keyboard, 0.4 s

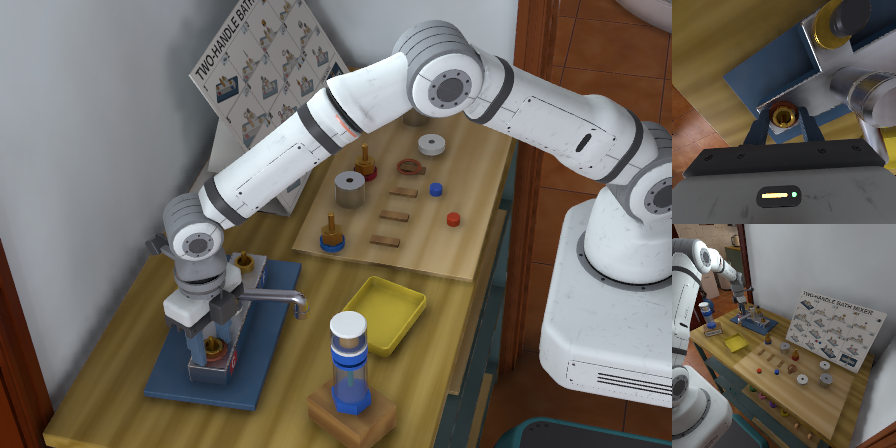R -219 1167 1095, 0 100 0, 60 0 80, 42. Camera 1230, -2 65 76, 100 3 0

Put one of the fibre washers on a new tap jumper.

> r3 z14
